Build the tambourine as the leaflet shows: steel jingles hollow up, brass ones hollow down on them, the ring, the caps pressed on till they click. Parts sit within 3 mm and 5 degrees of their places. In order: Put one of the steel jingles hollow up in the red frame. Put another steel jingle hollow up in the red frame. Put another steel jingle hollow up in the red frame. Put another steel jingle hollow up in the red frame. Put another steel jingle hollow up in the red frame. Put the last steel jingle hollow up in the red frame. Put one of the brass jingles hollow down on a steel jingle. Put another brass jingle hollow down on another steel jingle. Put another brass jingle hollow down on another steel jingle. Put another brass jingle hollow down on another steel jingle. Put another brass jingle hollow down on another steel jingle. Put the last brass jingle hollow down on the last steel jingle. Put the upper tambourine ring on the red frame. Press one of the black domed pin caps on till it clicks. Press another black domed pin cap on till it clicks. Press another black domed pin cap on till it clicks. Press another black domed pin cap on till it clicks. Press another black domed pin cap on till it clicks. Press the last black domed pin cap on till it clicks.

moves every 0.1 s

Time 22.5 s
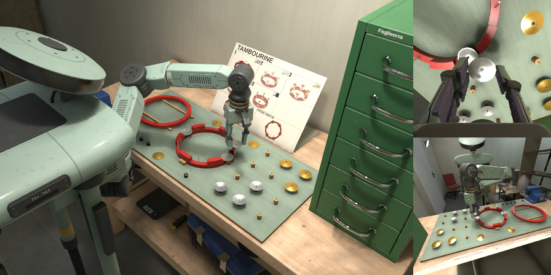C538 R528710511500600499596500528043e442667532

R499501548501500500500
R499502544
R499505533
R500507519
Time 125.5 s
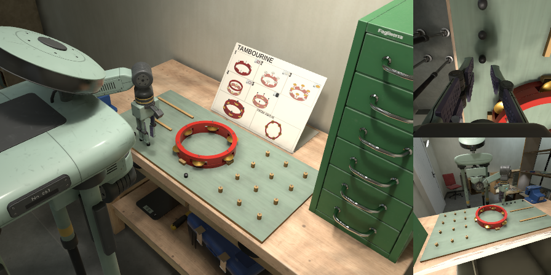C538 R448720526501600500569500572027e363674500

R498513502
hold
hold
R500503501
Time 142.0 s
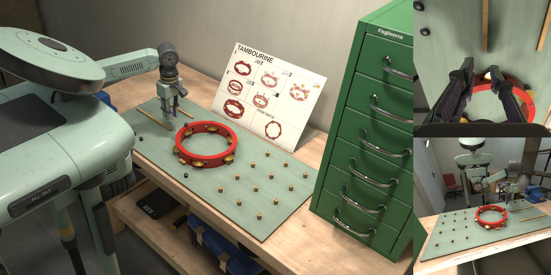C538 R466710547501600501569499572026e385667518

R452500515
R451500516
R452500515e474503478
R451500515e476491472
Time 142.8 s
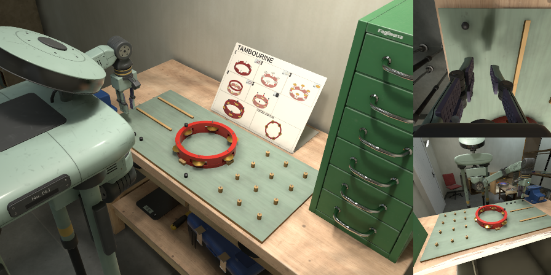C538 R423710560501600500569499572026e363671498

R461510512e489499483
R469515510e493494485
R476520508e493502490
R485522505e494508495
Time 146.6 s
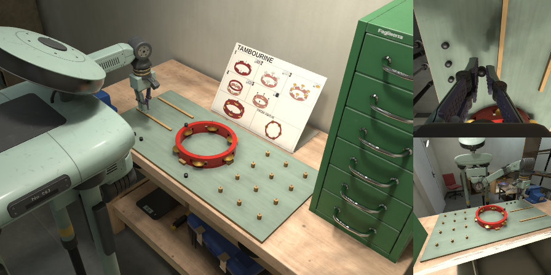C538 R445710559500600500569500572012e374664507

R550500492
R550499491
R550500492e532503524
R550500492e535510527
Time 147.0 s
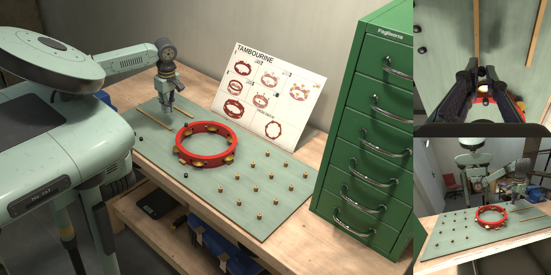C538 R468710556500600500569500572012e388661517

R550500492
R550500492
R550500492
R549501492
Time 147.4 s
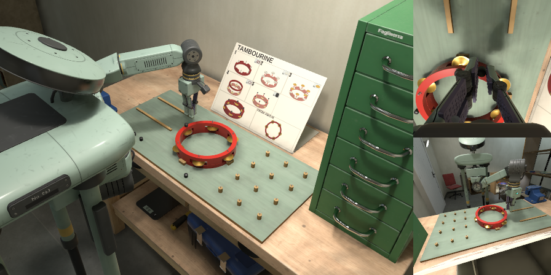C538 R490710553499600500569500572012e405662526

R547501492
R538503494
R525506496
R513507498
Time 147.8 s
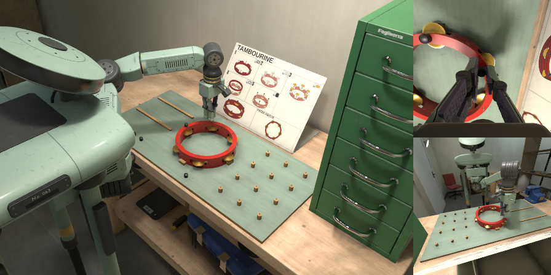C538 R507712550499600500569500572012e420662530

hold
hold
hold
R500500500
R500501500
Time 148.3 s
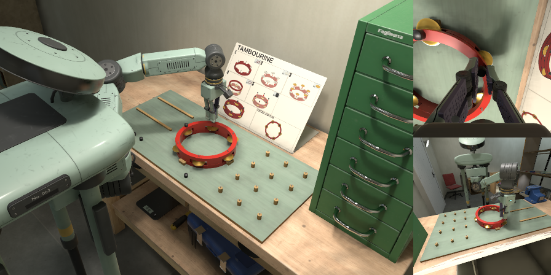C538 R508712550500600500569500572012e420662530

R499502500
R499503500
R500504500
R500505500
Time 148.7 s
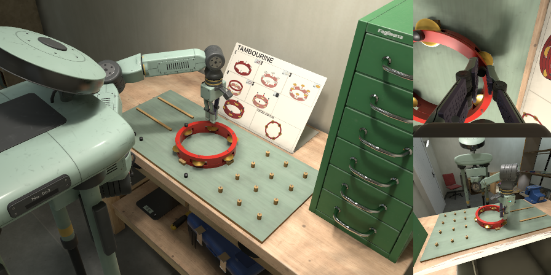C538 R508714550500600500569500572012e420663530

R500505500
R500503500
hold
hold
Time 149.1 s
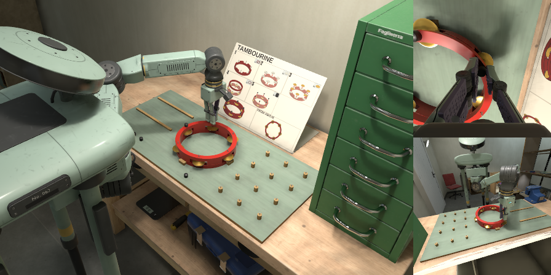C538 R508715550500600500569500572012e420663530

R500503500
R500505500
R500506500
R500507500
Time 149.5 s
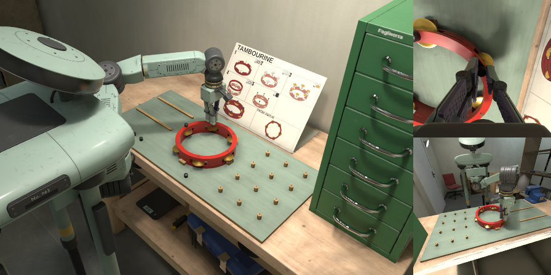C538 R508716550500600501569499572012e420663530

R500507500
hold
R500504500
R500501500
hold
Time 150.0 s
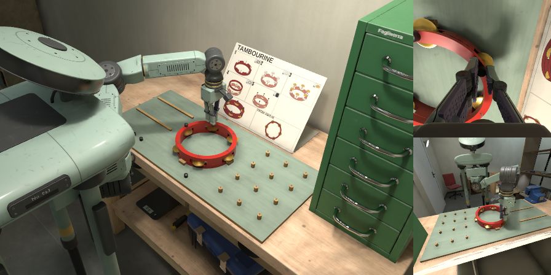C538 R508716550500600501569500572012e420663530

hold
R500500499500500500514
hold
hold
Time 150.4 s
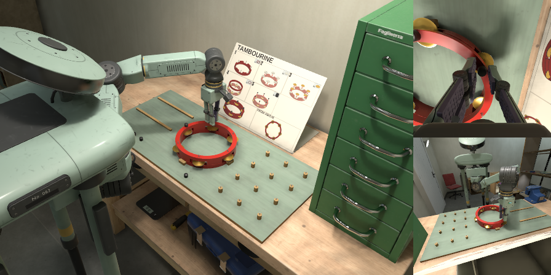C538 R508716550500600501569499572022e420663530

R499500501
hold
hold
R500495500
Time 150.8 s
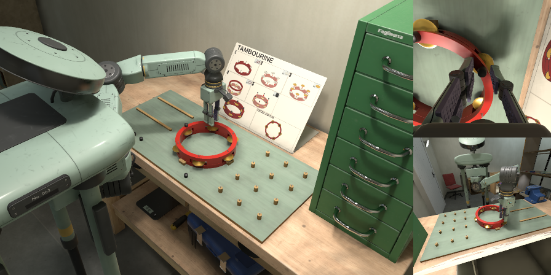C538 R508715550500600500569500572026e420663530

R499487500
R490484500
R474489500
R459494500
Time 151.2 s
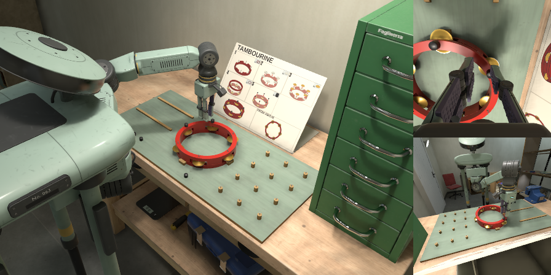C538 R500710550500600501569499572026e415661528

R451498501
R447500501
R447500500
R445500500
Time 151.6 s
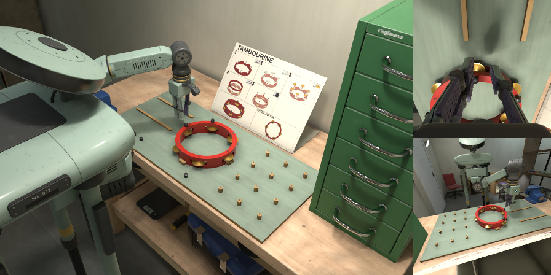C538 R477710550501600501569499572026e394663521

R447500501
R446500501
R447500501
R447501501
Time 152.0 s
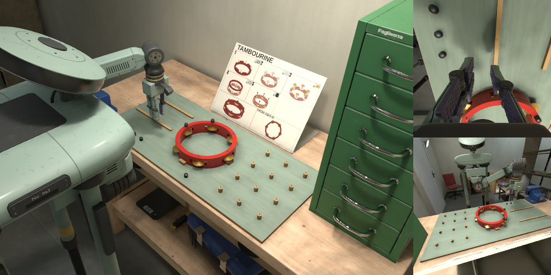C538 R453710550501600501569499572026e376667510

R446501500e467508470
R449504501e471509471
R455509501e476511475
R462515501
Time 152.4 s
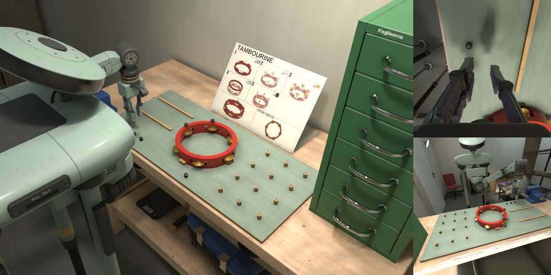C538 R432713550501600501569499572026e363671497

R471521500e484511482
R482523500e490500484
R491522500e495495489
R496515500
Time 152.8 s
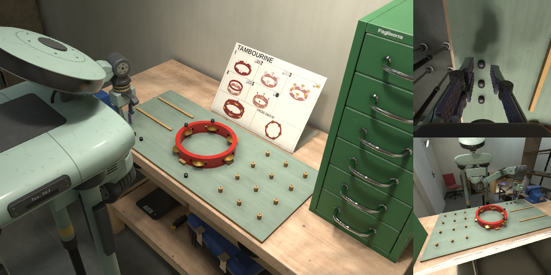C538 R425722550500600500569500572026e357673490

hold
R500501500
hold
hold
R500503501
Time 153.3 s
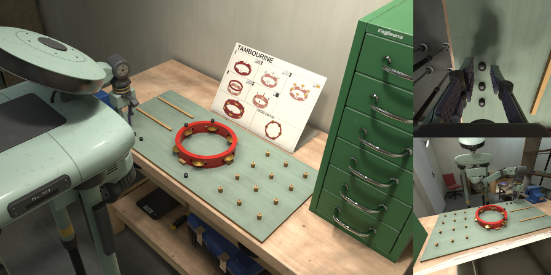C538 R424723550500600501569499572026e357674490

R500506501
R500508500
R500509500
R500507500
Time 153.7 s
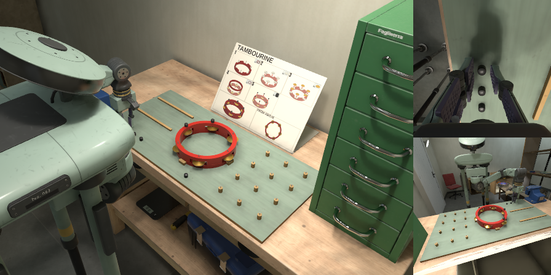C538 R424727550500600500569500572026e357675490

R500505500
hold
hold
hold
R500500500500500500474
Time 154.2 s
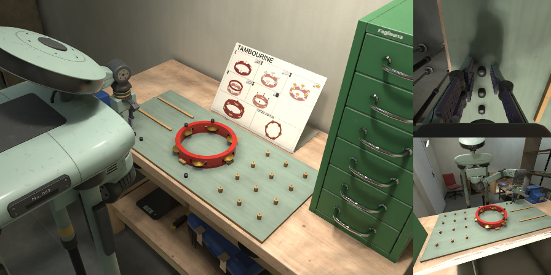C538 R424727550500600500569500572026e357676490

hold
hold
hold
hold
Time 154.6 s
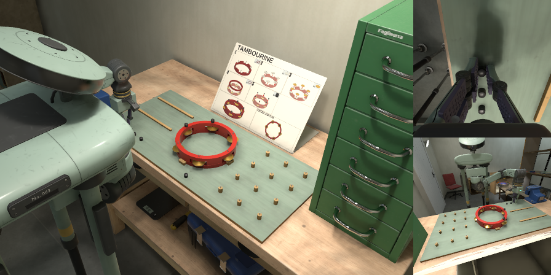C538 R424727550500600500569500572012e357676490

hold
R500495500
R501486500
R503477500
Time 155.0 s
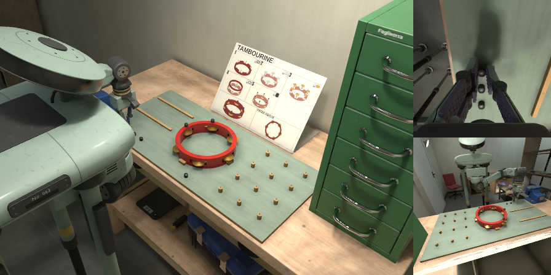C538 R425723550500600501569499572012e357675490

R508472499
R516473497
R523478495
R532484494
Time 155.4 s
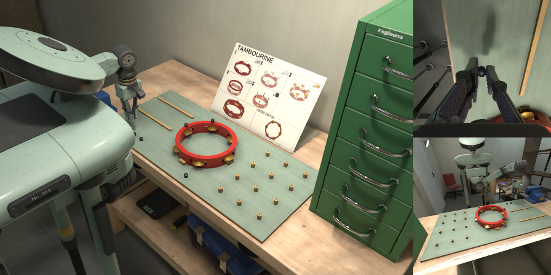C538 R433712549500600501569500572012e361668493

R541489493
R548494491
R551498490
R551500490e530496529
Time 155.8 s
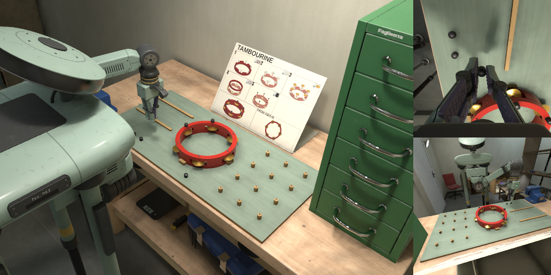C538 R454710545499600500569500572012e372662504

R551500491e533503532
R551500491e535500529
R552500490
R551500490e540501525
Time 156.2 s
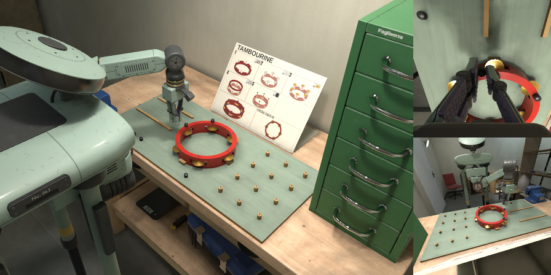C538 R477710541499600500569500572012e388661517

R551500490e543509527
R552500491
R551500491
R550500490
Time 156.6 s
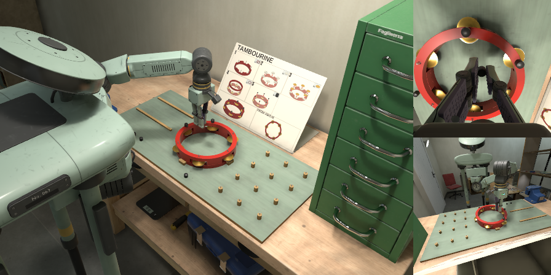C538 R500710537499600500569500572012e409662527

R550500490
R551500491
R549501491
R541503493
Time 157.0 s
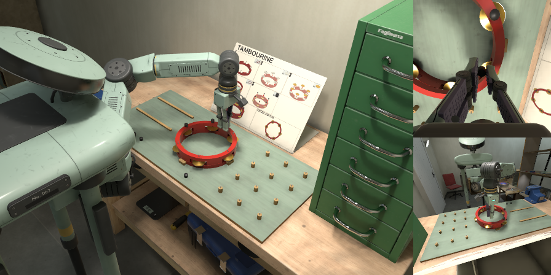C538 R522710533499600500569500572012e430660530

R526507495
R512507498
R504504500
hold
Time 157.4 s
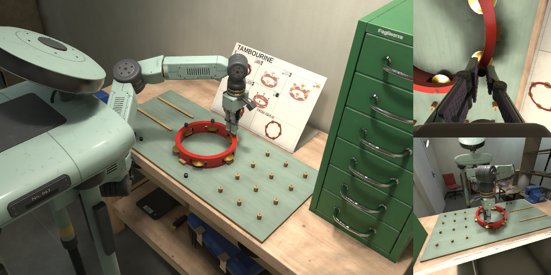C538 R527712532500600501569500572012e437661531

R500500500
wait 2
R501502500
R501504500
R501504500
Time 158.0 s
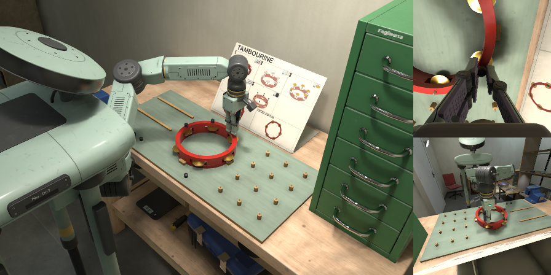C538 R527714532500600501569500572012e437662531

R500504500
R500504500
R500503500
hold
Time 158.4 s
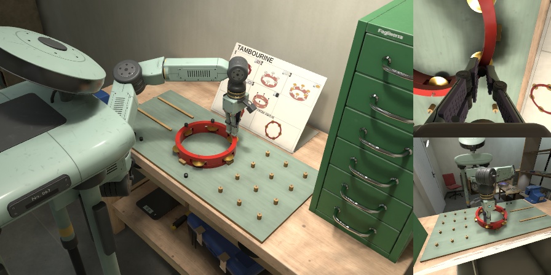C538 R527715532500600501569500572012e437662531

hold
hold
R500503500
R500505500
R500505500
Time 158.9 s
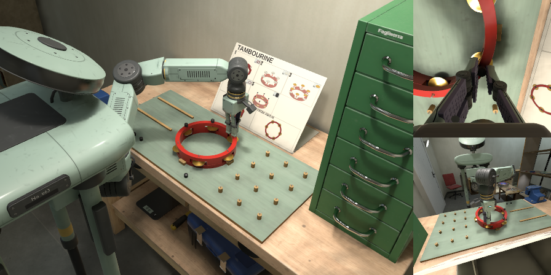C538 R527715532500600501569499572012e437663531

R500507500
R500507500499500500500
hold
R500504500
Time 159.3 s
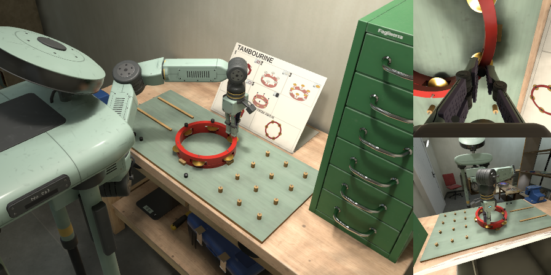C538 R527716532500600501569499572012e437663531

R500501500
R500500500
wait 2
R500500500500500500514
hold
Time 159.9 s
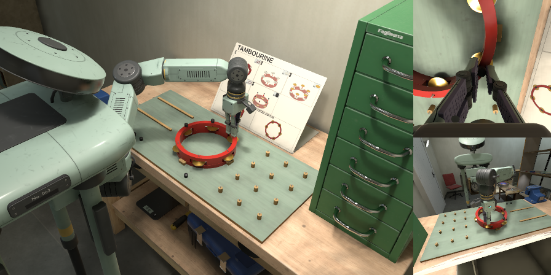C538 R527716532500600500569500572013e437663531

hold
hold
hold
hold
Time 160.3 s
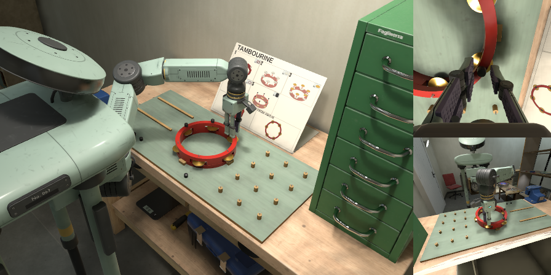C538 R527716532500600500569500572026e437663531

R500495500
R499487500
R490484501
R475489503
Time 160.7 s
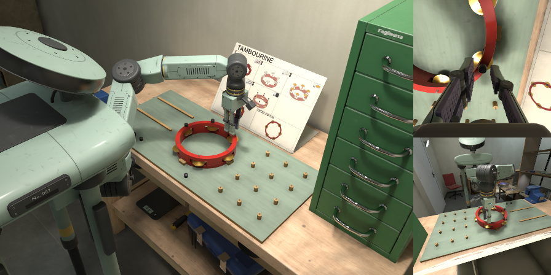C538 R525711532500600500569500572026e435661530

R460495505
R451498506
R448499506
R447500507
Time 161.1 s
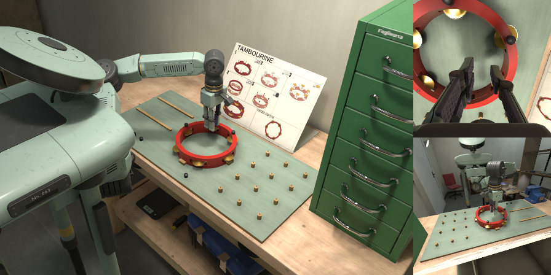C538 R505710534501600501569499572026e415661528

R447501507
R447500507
R446500507
R445500507
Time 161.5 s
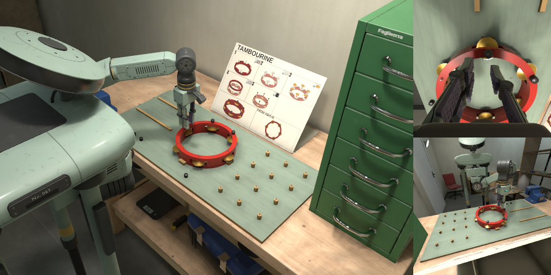C538 R482710537501600501569499572026e393665522

R446501507
R446501507
R446501507e461510472
R447501507e464507469
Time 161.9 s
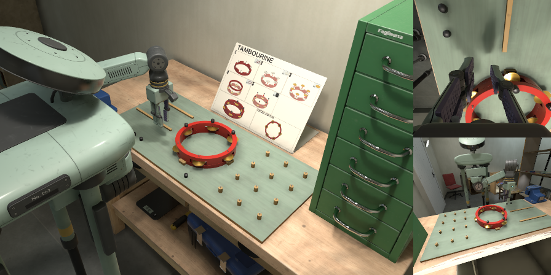C538 R458710540501600501569499572026e374670510

R449504506e467498464
R454508506e472498466
R462514505
R471521504
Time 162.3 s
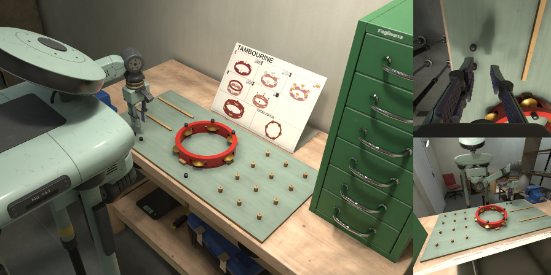C538 R438714542501600500569499572026e362672496

R481523503
R490522501
R496515500
R499507500
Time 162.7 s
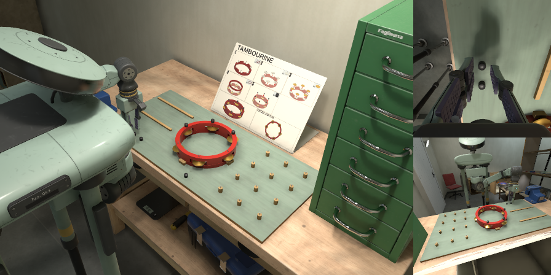C538 R432722542501600500569500572026e358678493

hold
hold
R501502500
R501506501
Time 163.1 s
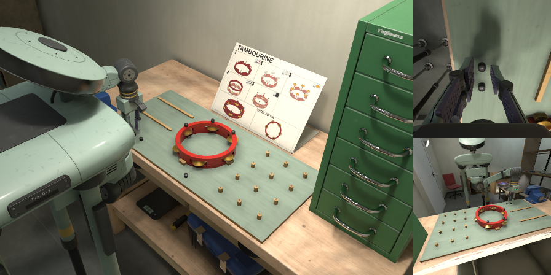C538 R432724543500600500569500572026e358678493

R501508501
R500508500
R500507500
R500505500
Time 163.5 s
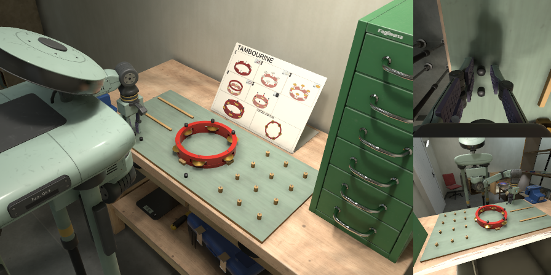C538 R432727543500600500569500572026e358680494

hold
hold
hold
R500500500500500500474
hold
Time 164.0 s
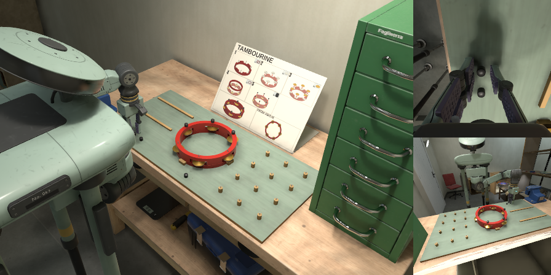C538 R432727543500600500569500572023e357680494

hold
hold
hold
hold
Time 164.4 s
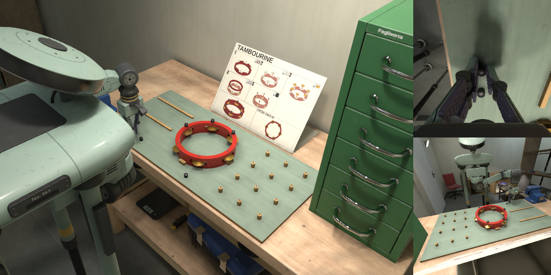C538 R432727543500600500569500572012e357680494

R500495500
R500487500
R502480499
R505475497
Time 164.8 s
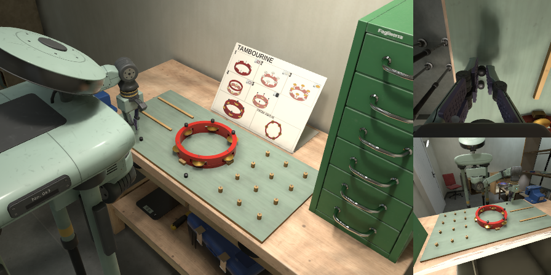C538 R433721542500600500569499572012e358677494

R511474493
R517478490
R524483486
R531487482
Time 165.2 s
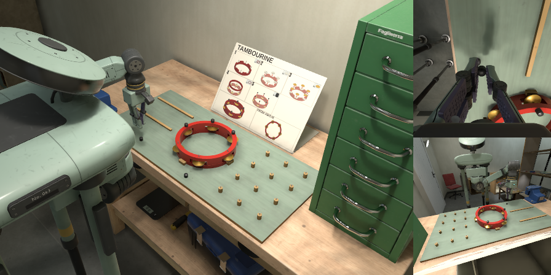C538 R442711537500600500569500573012e362671496

R537492479
R541497476e522482517
R541499476e524482517
R542500475e527486520
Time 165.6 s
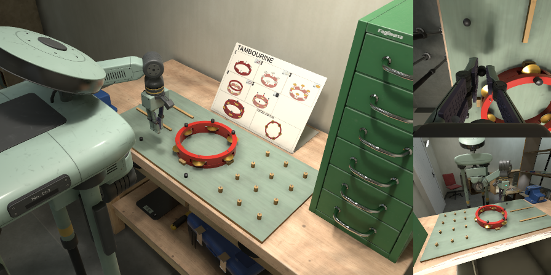C538 R460710527499600501569500572012e372663504

R540501477e529501527
R538502478e531502527
R532504481
R521506488
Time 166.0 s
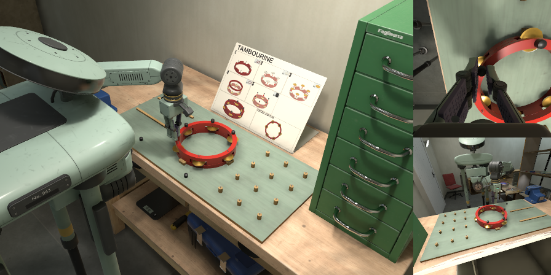C538 R475711518500600500569500572012e385661514

R511507494
R503504498
hold
hold
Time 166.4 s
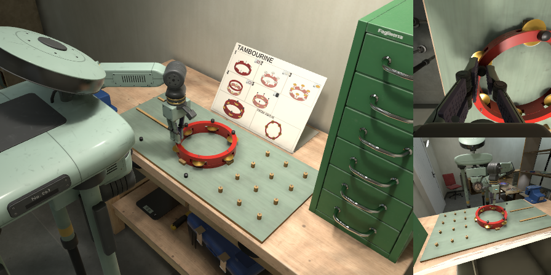C538 R477712517500600500569500572012e387661516

hold
R500501499
R500502498
R500504499
R500505500
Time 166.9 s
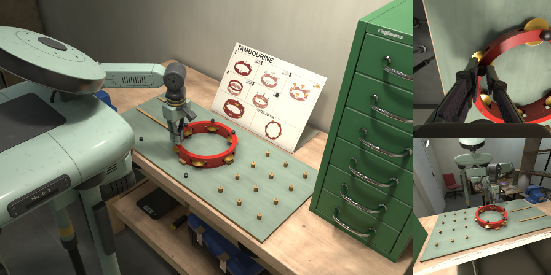C538 R477714517500600500569500572012e387661516

R500504500
R500504500
hold
hold
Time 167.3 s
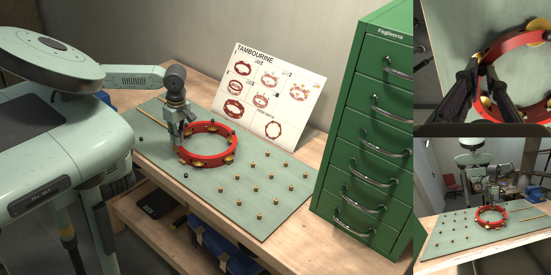C538 R477715517500600500569500572012e386662516

hold
R500502500
R500505500
R500505500
R500507500
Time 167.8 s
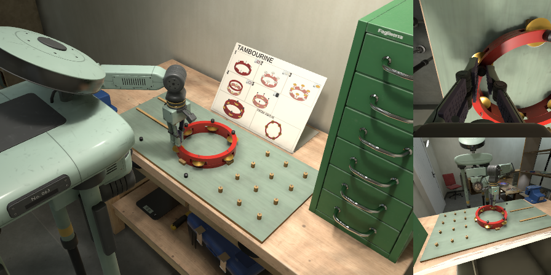C538 R477716517500600500569499572012e386662516

hold
hold
R500504500
R500501500
R500500500
